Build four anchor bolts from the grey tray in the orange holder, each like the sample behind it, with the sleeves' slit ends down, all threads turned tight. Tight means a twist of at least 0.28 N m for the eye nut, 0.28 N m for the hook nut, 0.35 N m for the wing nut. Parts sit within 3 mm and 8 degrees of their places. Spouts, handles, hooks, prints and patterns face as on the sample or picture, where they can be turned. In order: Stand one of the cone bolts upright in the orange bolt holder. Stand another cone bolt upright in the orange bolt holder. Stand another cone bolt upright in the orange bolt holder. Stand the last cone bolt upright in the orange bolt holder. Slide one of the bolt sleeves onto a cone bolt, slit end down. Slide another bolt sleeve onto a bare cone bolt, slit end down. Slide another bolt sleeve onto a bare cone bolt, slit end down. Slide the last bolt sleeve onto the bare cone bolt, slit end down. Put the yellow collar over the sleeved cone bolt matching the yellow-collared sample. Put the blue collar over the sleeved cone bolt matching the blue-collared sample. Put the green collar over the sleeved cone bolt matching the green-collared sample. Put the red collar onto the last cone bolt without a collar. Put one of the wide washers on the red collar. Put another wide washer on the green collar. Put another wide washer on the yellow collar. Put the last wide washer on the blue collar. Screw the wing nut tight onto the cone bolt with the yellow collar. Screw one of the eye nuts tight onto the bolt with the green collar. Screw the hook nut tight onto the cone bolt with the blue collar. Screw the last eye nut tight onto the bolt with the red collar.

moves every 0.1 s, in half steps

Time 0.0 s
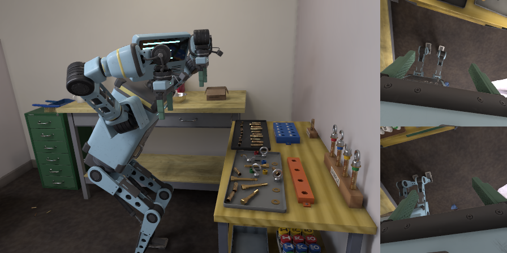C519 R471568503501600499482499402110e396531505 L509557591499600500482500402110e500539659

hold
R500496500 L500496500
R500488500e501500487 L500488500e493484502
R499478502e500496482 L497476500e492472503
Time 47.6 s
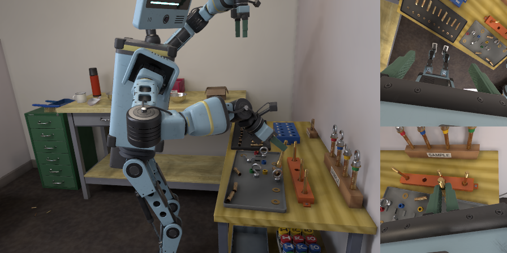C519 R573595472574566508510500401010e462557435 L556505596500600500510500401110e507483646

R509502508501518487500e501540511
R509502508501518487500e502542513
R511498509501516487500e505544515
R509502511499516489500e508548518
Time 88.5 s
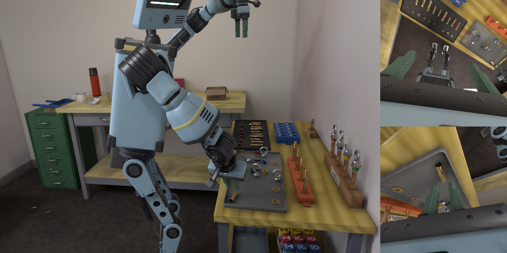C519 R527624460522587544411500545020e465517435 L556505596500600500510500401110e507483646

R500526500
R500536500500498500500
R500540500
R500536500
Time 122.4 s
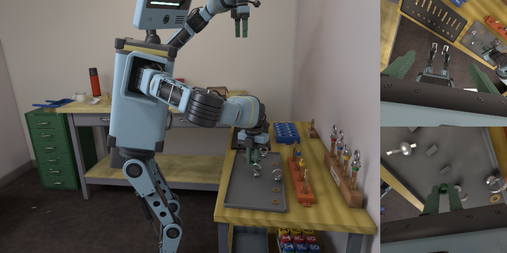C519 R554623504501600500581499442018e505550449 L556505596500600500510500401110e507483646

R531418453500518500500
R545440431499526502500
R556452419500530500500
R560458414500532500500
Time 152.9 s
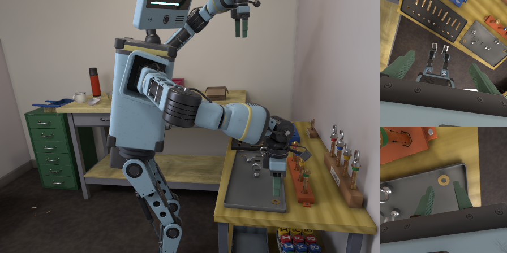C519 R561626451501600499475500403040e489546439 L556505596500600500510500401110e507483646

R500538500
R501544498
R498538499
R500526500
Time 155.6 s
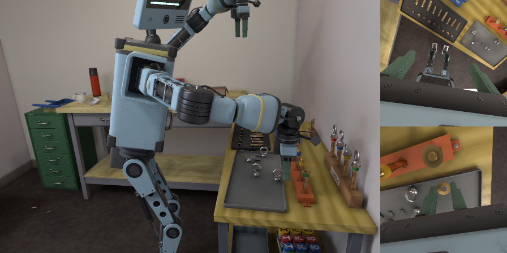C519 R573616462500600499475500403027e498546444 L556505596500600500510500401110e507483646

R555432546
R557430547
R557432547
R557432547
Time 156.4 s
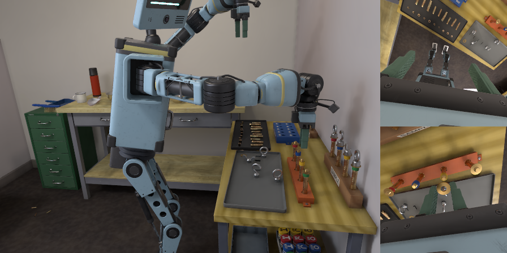C519 R591598477500600499475499403027e517543458 L556505596500600500510500401110e507483646

hold
hold
hold
R500518500e500500500
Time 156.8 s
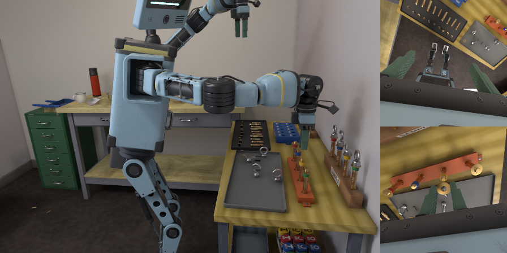C519 R591598477501600500475500403027e517543458 L556505596500600500510500401110e507483646

R500536500e500506500
R500548500
R502550501
R502538501
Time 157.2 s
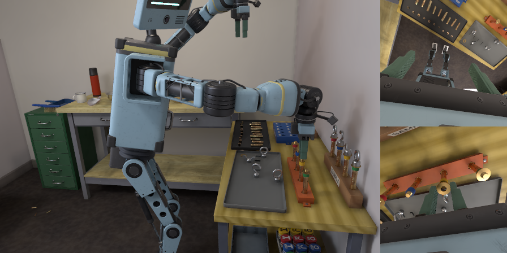C519 R591608477500600500475500403027e517546458 L556505596500600500510500401110e507483646

R500524500
R500512500
hold
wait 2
R499506502
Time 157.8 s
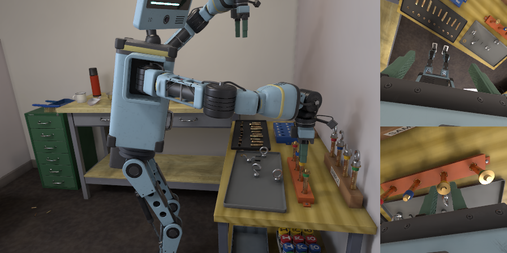C519 R591610477500600499475500403027e517547459 L556505596500600500510500401110e507483646

R499510502
R500508500
hold
hold
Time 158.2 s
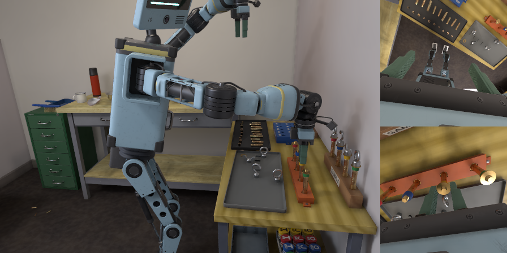C519 R591612477500600500475500403027e517548459 L556505596500600500510500401110e507483646

R500502500500500500513
hold
R500502500
hold
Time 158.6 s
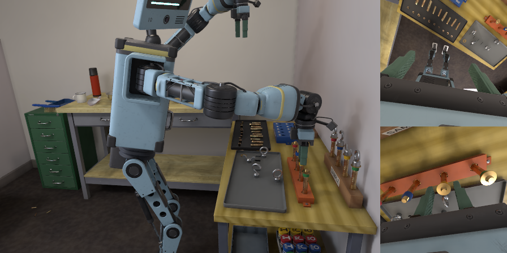C519 R591612477500600500475500403040e517548459 L556505596500600500510500401110e507483646

R500496500
R500478500
R499462504500496500500
R485458529500480500500
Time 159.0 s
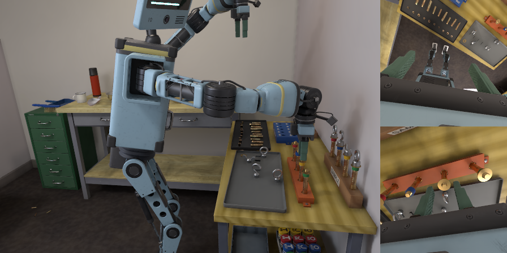C519 R591607478501600500478500403040e517546458 L556505596500600500510500401110e507483646

R468470557500464500500
R454496579500450500500e491494489
R449520591500442500500e495502496
R446532594500438500500
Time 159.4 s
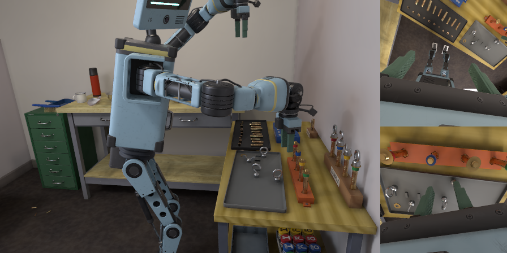C519 R581607496501600499516499401040e515545456 L556505596500600500510500401110e507483646

R446532594502440501500
R446534594502440501500
R448534595500438500500
R446534594500438500500e522514527
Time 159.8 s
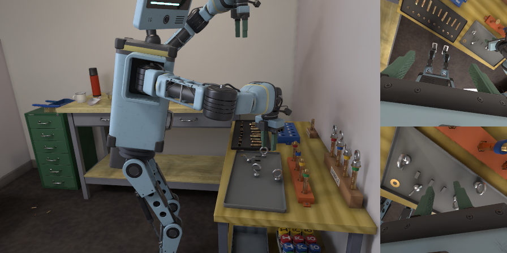C519 R570614516501600500558499419040e517549459 L556505596500600500510500401110e507483646

R446532594500440500500e525512532
R446530594500440500500e529516539
R446534594500440503500
R450532587500444503500
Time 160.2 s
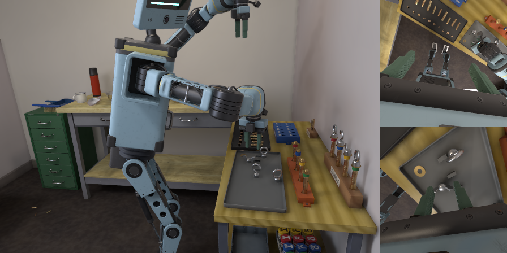C519 R558621536500600499588500452040e523553467 L556505596500600500510500401110e507483646

R455526578500450500500
R467518559500462500500
R478512537500476500500
R490506518
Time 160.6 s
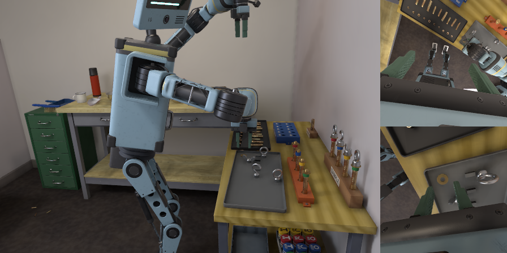C519 R552625547501600499597499475040e527556475 L556505596500600500510500401110e507483646

hold
R501500498502500501500
hold
R500500500
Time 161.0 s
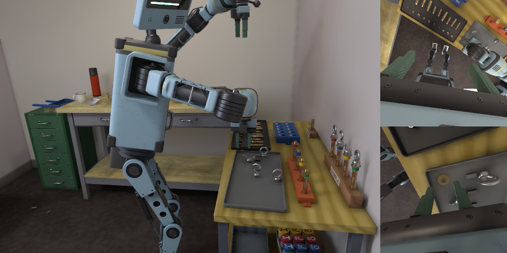C519 R552625547500600500597500475040e527557476 L556505596500600500510500401110e507483646

hold
hold
R500512500
R500526500
R500538500
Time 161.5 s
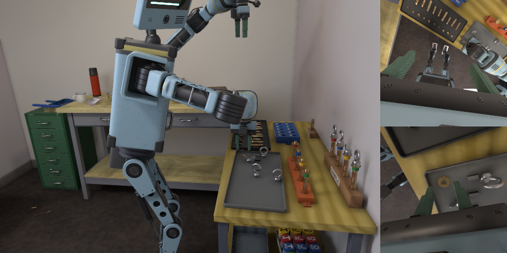C519 R552629547500600500597500475040e527558476 L556505596500600500510500401110e507483646

R500544500498498499500
R500538500e500510506
R500526500
R500512500
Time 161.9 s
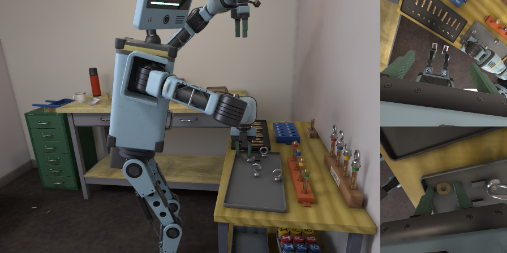C519 R552636547501600499597499476040e527561478 L556505596500600500510500401110e507483646

hold
hold
hold
R500502500500500500496
hold
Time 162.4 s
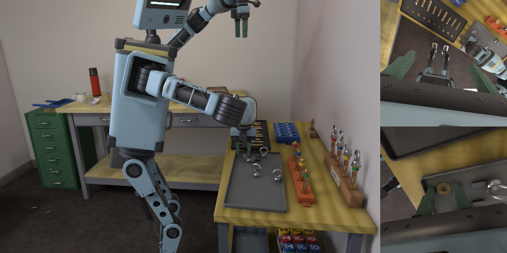C519 R552636547501600499597499476036e527561478 L556505596500600500510500401110e507483646

R500502500500500500496
hold
R500502500500500500496
hold
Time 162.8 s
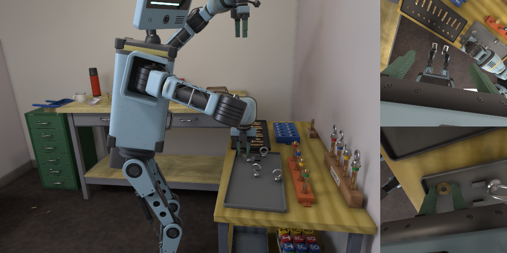C519 R552636547501600499597499476028e527561478 L556505596500600500510500401110e507483646

R500502500500500500496
hold
hold
R501502498500500500496
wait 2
R503484497500502500500
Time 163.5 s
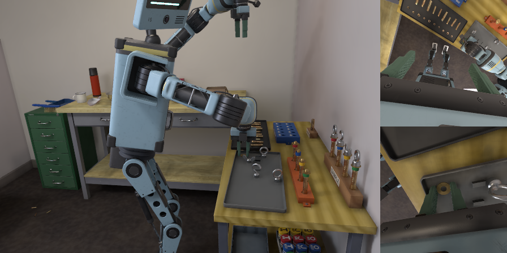C519 R552635547500600499597499476026e527561477 L556505596500600500510500401110e507483646

R506464490500506500500
R525452471500516500500
R544450450500528500500
R554450438500536500500
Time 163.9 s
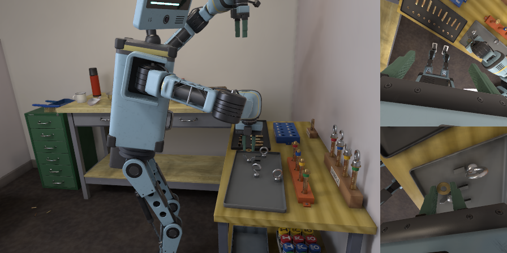C519 R558625540501600500592499462026e526557473 L556505596500600500510500401110e507483646

R557450435500538500500
R557450435500538500500
R558450434500538500500
R560450435500538500500e493468483
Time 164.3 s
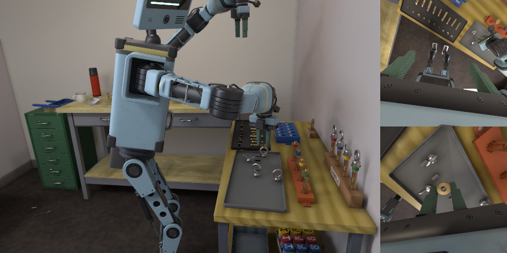C519 R571614526500600500578500437026e523551467 L556505596500600500510500401110e507483646

R557452435500538500500
R558450434498538499500
R557452435499538502500
R558450437499538502500
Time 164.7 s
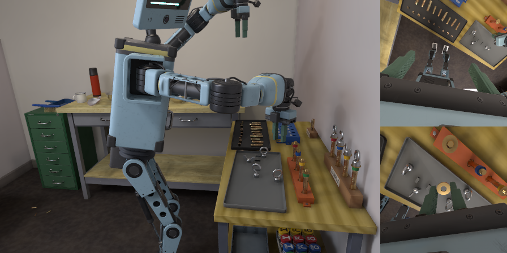C519 R583604512500600500557500418026e522546465 L556505596500600500510500401110e507483646

R560450435498538499500
R557454438498536499500
R552460441500534500500
R534490461500522500500
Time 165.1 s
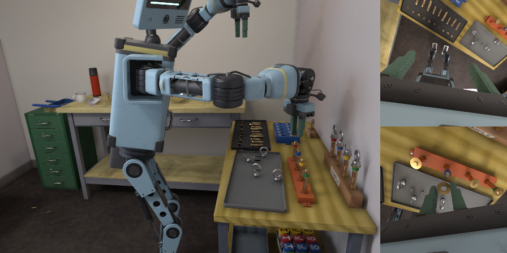C519 R595595499499600500534500406026e524542467 L556505596500600500510500401110e507483646

R516520482498510499500
R504524495
hold
hold
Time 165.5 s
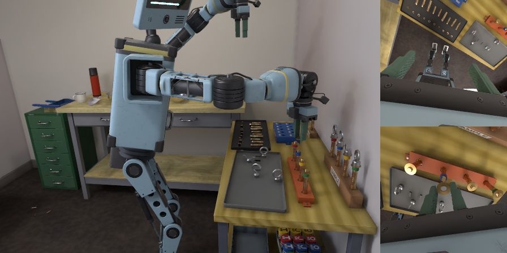C519 R596598498500600499531499405026e525543468 L556505596500600500510500401110e507483646

hold
R500520500
R500538500e500508500
R500550500
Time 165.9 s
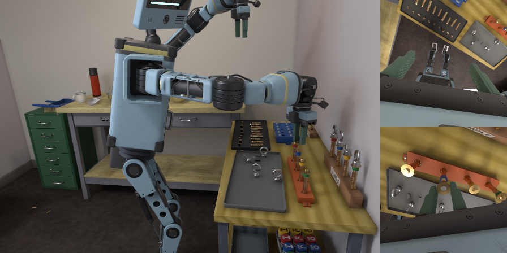C519 R596603498500600499532499405026e525544468 L556505596500600500510500401110e507483646

R500546500
R500538500
R500524500
R500512500
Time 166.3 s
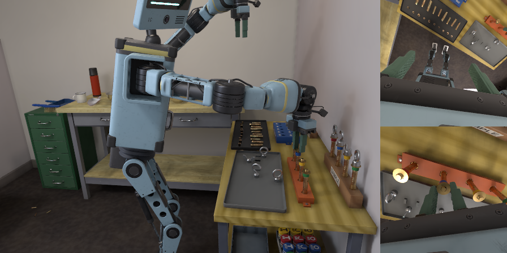C519 R596610498500600499532499405026e525547469 L556505596500600500510500401110e507483646

hold
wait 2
R499506502
R499510502
R500510500
